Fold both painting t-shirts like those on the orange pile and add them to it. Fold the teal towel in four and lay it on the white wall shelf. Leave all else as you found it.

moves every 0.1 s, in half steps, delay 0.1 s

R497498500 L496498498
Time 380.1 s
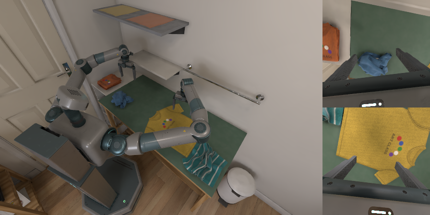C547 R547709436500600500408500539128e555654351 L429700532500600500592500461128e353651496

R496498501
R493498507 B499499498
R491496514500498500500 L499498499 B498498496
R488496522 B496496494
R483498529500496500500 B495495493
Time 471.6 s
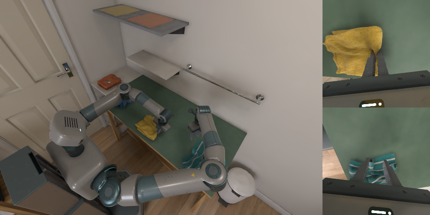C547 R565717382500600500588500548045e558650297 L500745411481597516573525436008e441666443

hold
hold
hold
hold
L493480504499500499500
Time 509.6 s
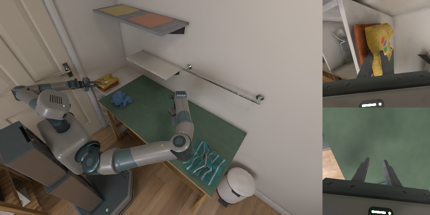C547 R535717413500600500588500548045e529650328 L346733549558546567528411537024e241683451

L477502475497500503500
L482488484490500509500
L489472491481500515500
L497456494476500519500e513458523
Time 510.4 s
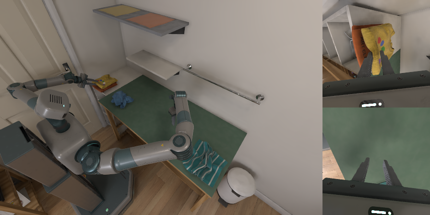C547 R535717413500600500588500548045e529650328 L342725545550565557540424551025e243675454

L500480494
hold
L499498499500500500500
L499498499
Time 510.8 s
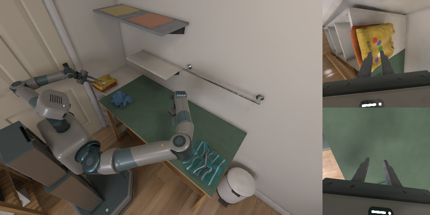C547 R535717413500600500588500548045e529650328 L342721545546571553544429555025e244675455

hold
hold
L488510487491500508492
L476520473481502517484
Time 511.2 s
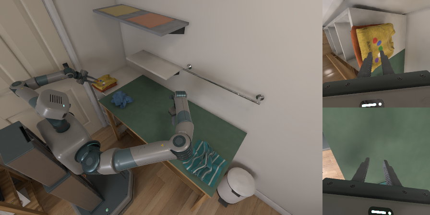C547 R535717413500600500588500548045e529650328 L342722544546572552545430556018e244675456

L466528463473502524500
L464530460472502525492
L462530458472502525500
L464532460473502527500
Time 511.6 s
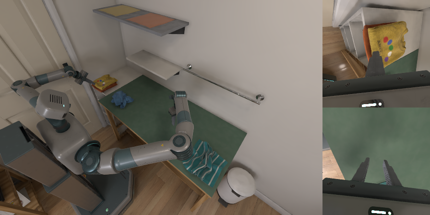C547 R535717413500600500588500548045e529650328 L336727538535585539554447565000e246674458

L475540472472502525500
L485548484473500524500
L495556494475500523500
L499556496475500523500
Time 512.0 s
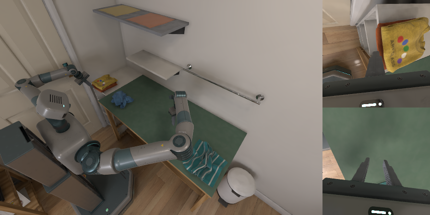C547 R535717413500600500588500548045e529650328 L332736535522594525561467572000e251675465

L499556496475500523500
L499552496476500521500
L501536501485500516500
L507518507
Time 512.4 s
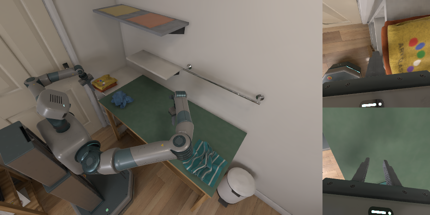C547 R535717413500600500588500548045e529650328 L332745535510599511564485575000e258679474

L512504513
L513498515
L516496515
L515496514
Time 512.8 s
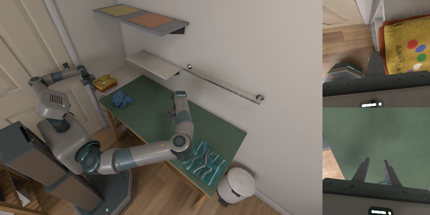C547 R535717413500600500588500548045e529649328 L334746537509599510564487575000e262680477

L515496514
L515498514
L515498516
L515498516
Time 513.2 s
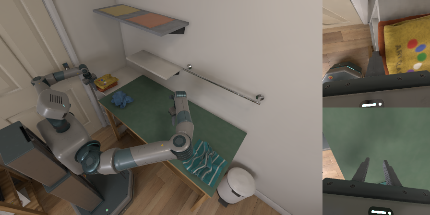C547 R535717413500600500588500548045e529649328 L337746540509599510564487575000e264681480

L515498516
L515498514
L515498514
L514498512
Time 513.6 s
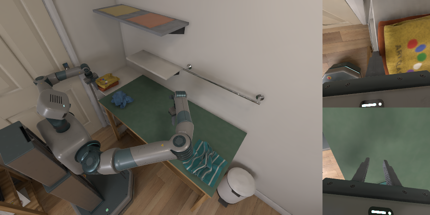C547 R535717413500600500588500548045e529649328 L339746543509599510564487575000e267682482

L511498509
hold
hold
hold
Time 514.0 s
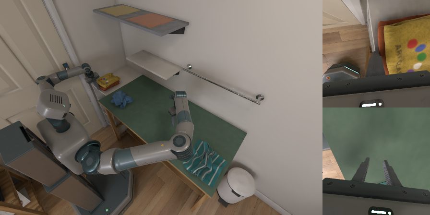C547 R535717413500600500588500548045e529649328 L341746544509599510564486575000e269682483

L503498503
L508498506
L512498511
L514498512
L514498512
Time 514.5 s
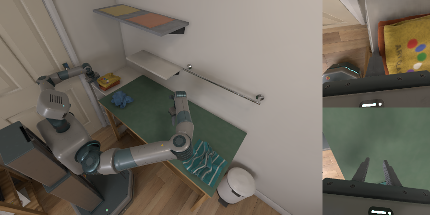C547 R535717413500600500588500548045e529649328 L342746546509599510564487575000e270683485

L514498512
L514498512
L512498511
L510498508
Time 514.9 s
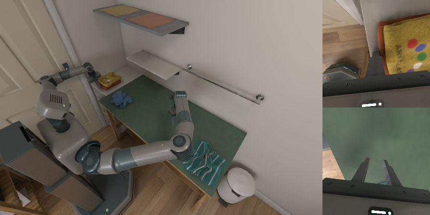C547 R535717413500600500588500548045e529649328 L344746548509599510564487575000e273684487

hold
L500498500
L499498499
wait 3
L492492488
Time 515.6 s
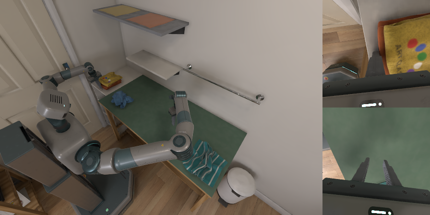C547 R535717413500600500588500548045e529649328 L345746549509599510564486575000e274684487

L484486479
L477480472
L480474469500500500510
L492460467499502501507
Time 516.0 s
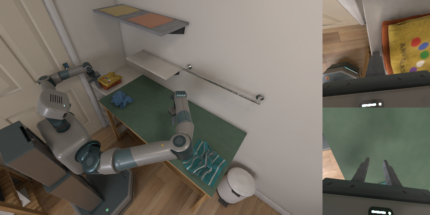C547 R535717413500600500588500548045e529649328 L342743545509599511564486575009e270682484

L506444465497504503500
L516432461496504504500
L519426461496506504509
L519426461496506504500
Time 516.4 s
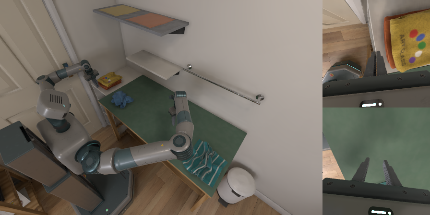C547 R535717413500600500588500548045e529649328 L344733539507599509566489574009e270681485

L523428460496506504510
L545444454496510504500
Re500502506 L571460447496514504505e551492535
L589474441496516504500
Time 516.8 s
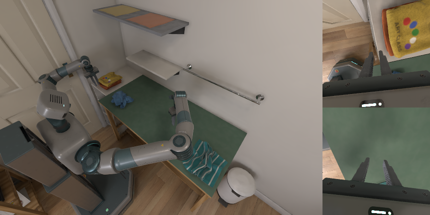C547 R535717413500600500588500548045e529650328 L350723532506600506571492570024e275680488

L595478441497516506505
L595478438497516503500
L595478438497518503506
L595478438497518503500
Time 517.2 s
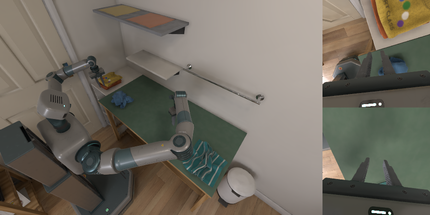C547 R535717413500600500588500548045e529650328 L367720522504600504577495563035e287679495

L594478440496518504505e591488539
L597480440496518504500e590472534
L594478440497518503505e588456529
L595480438497518503500e589450524
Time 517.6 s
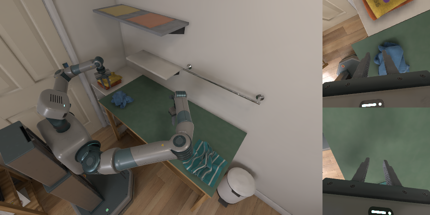C547 R535717413500600500588500548045e529649328 L384716512501600501584498554045e303675502

L588478442497516503500e588454520
L561486461
L531492477
hold
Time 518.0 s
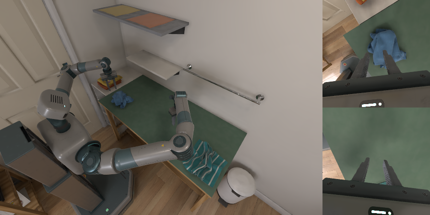C547 R536717413500600500588500548045e529650328 L396714504499600500588500548045e314669504

L499498499
hold
R494498500500498500500 L500498500500498500500
R471500510500486497500 L506500500501486501500
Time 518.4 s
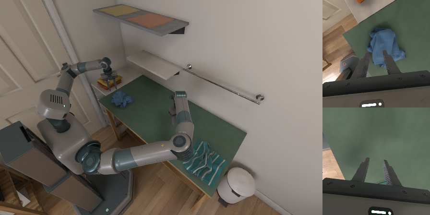C547 R535717413500600500588500548045e529650328 L396714504500600500587500549045e314669504

R441502521500474497500 L511502501500474503500e518488502
R419504530500466494500 L515504502500464506500e524478503
R413504532500462494500 L517504504500460506500e528474501
R413504532500460494500 L518504502500458506500
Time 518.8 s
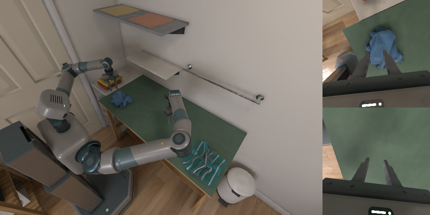C547 R524718418503600500578497563045e528648332 L398715505497600500577503564045e317666505

R412504534502460496500 L518504502501458504500
R412502534502462496500 L518502502501458504500
R412504534502462496500 L518502502501458504500
R412504534499462496500e484486557 L518502502500458506500
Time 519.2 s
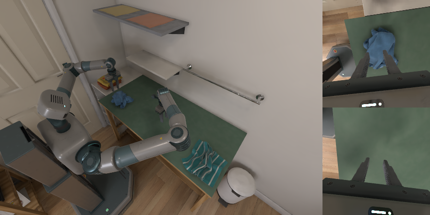C547 R509719424506600502561495579045e526647340 L402715505494600499558504581045e322665505

R413504532499460496500 L518504502500458506500
R412502534502460496500 L518504502500458506500
R411502532502462496500 L517506501501458504500
R411504532502462496500 L518504500501458504500e527486500
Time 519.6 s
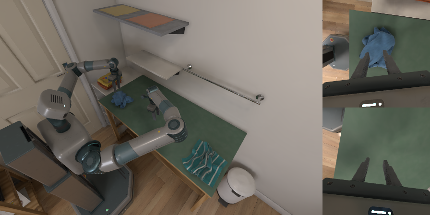C547 R494719430509600504540493591045e523645350 L405717506491600496536507593045e327664505

R412504531500462494500 L518504502501458504500e527472497
R412504534502460496500 L518502502500458506500
R412502534502460496500 L520502501500458506500
R412504534500462497500 L520502501500458506500
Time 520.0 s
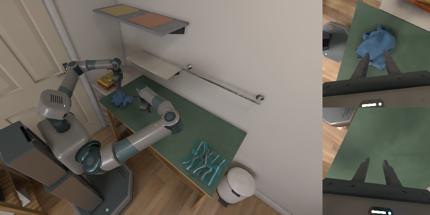C547 R479720436511599506518492598045e518643362 L408717507489599494511507599045e331660505

R412502534499462496500e463490569 L520504501501458504500
R413504532500462494500 L518504502501458504500
R413502532500460494500 L517504501501458504500
R411504532502460496500 L520504501500458506500
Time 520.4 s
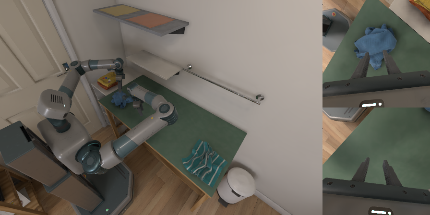C547 R463721442512599508494492600045e511642374 L412718507488599491485507599045e335660505

R412504534502462496500 L521504500500460506500
R412504534502462496500 L521504500500460506500
R413504532502462496500 L521502500501458504500
R411502532502460496500e446500562 L520502501503458506500
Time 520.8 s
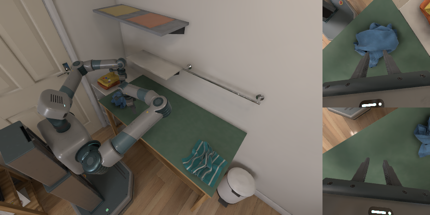C547 R448722449513598512471492595045e503642386 L415720508487598487461507592045e340660505

R412504534502462496500e442498561 L518502500503460506500
R416508544502470496500e436506566 L514506498501468504500
R419514554500478497500e433516569 L509508495501474504500
R422516563500484497500 L506510495501480504500
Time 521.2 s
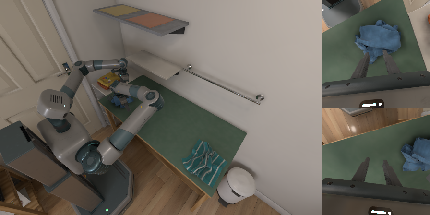C547 R433724456513598514453493588045e492642397 L418721508487598486442504582045e342660505

R423518564500486497500 L505510493501482504500
R423518564502486496500 L503510492501484504500
R423518564502486496500 L503510492501484504500
R423518567502486496500 L503510492501484504500
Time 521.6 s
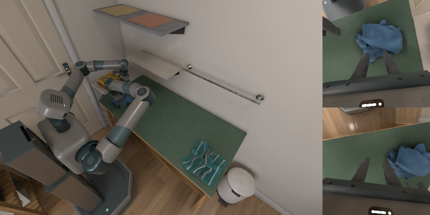C547 R420727468514598515445495584045e478645408 L418723507486598485434502575045e344661505

R423518567502486496500 L503510492501484504500
R423518567501486499500 L503510492501484504500
R428516560501488499500 L503510492500484503500
R448510541501492499500 L503506494500488503500
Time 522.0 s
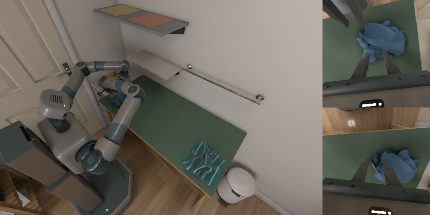C547 R407731480514598516439496579045e463650417 L419725506485597484427500568045e345662505

hold
R493500504
hold
hold
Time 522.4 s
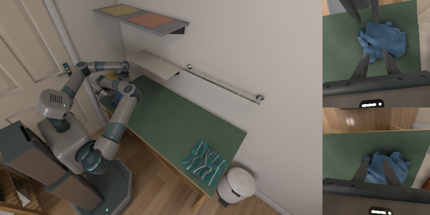C547 R403732483515598516437497578045e459651419 L419726506485597483425500566045e345662505

hold
hold
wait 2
R502498496
hold
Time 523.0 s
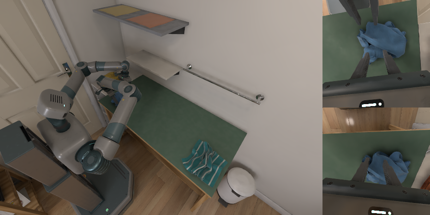C547 R403732483515598516437496578045e459651419 L419726506485597483425500566045e345662505

hold
hold
R500510497
R499522499
R497534497
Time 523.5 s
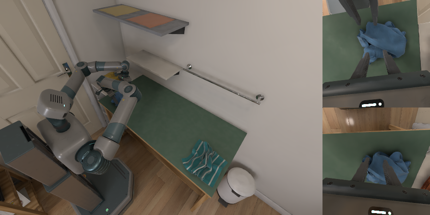C547 R403733482515598516437496578045e459652419 L419726506485597483425500566045e345662505

R497536497
R497536497
R497536497
R496536496
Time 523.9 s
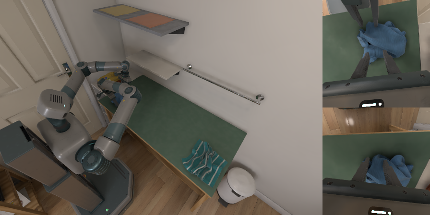C547 R403740483515598516437496578045e459656420 L419726506485597483425500566045e345662505

R496534496
R497522497
R499510499
hold
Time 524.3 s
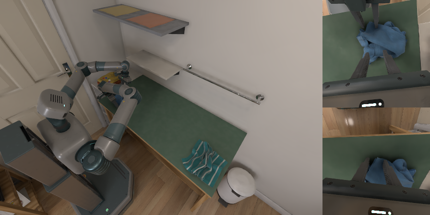C547 R402745482515598516437496578045e458659421 L419726506485597483425500566045e345662505

hold
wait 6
R500498497500500500486
hold
hold
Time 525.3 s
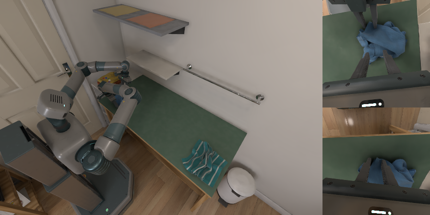C547 R402745482515598516437496578031e458659421 L419726506485597483425500566045e345662505

hold
R500498497500500500490
R500498497500500500490
R500498497500500500494
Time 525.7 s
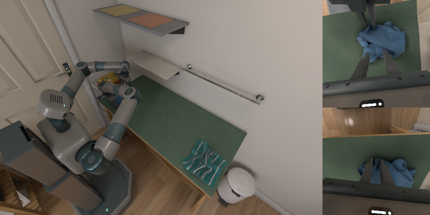C547 R402745482515598516437496578021e458659421 L419726506485597483425500566045e345662505

hold
hold
hold
R500498497500500500493
R500498497500500500493
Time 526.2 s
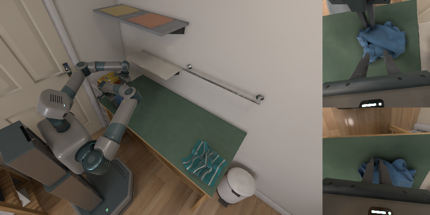C547 R402745482515598516437496578006e458659421 L419726506485597483425500566045e345662505

R500498497501500501495
hold
hold
hold
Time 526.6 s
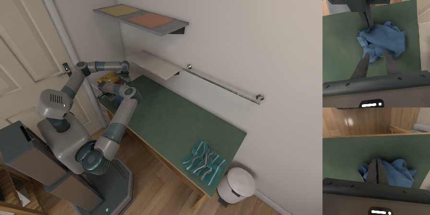C547 R402745482514598517437496578004e459659421 L419726506485597483425500566045e345662505

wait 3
R502480487
R501460477499500501500
R503444470497500503500
R503442468494500503500
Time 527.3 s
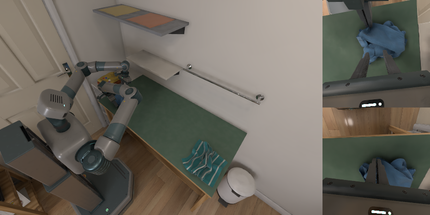C547 R402741481514598517437496578004e460656420 L419726506485597483425500566045e345662505

R503442468494500503500
R505444466494500505500e518466484
R516450458495500507500e538472476
R532458449497500508500e561478466
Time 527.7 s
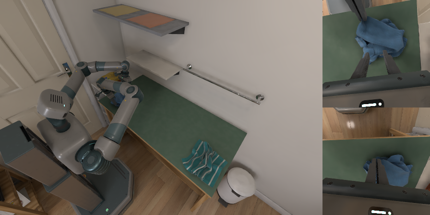C547 R403731475511598514437496578004e464649416 L419726506485597483425500566045e345662505

R543464443498500510500e573484461
R547466441498498510500
R547466441498498510500
R547466441498500510500
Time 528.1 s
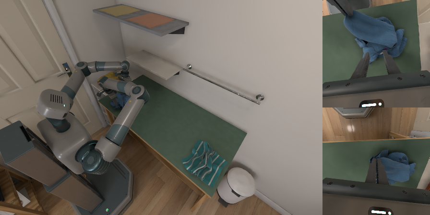C547 R410725466506599513437493578004e477646409 L419726506485597483425500566045e345662505

R547466441498500510500
R545468446498500510500
R532476461
hold
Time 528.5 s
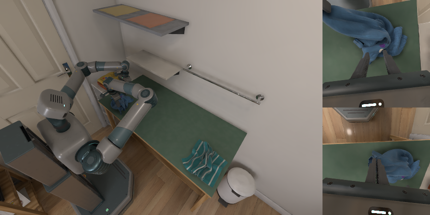C547 R418720457500599512437490577004e489645400 L419726506485597483425500566045e345662505

hold
hold
R500498497
hold
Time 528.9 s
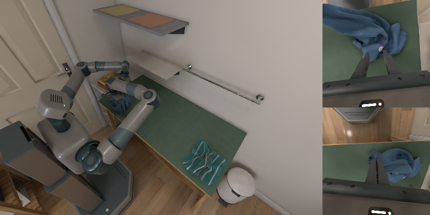C547 R419719455499599512438490577004e490645400 L419726506485597483425500566045e345662505

hold
hold
R502498496
hold
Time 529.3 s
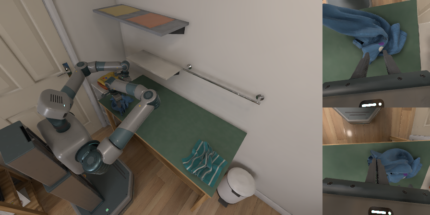C547 R419719455499599512438490577004e490645400 L419726506485597483425500566045e345662505

hold
hold
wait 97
R522480494501498499500 L499482501501504499503
R546460491503496497500 L498466504502508496500
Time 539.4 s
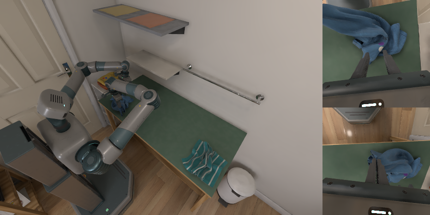C547 R420719455499599512437490577004e490645399 L419726506485597483425500566045e345662505

R564446488503496497500 L498452507503510494500
R569442486503494497500 L498450507503512494500e496476496
R569444486503494497500 L498450507503512494500e497472494
R569444489503494497500 L498450510503512494503e497474494
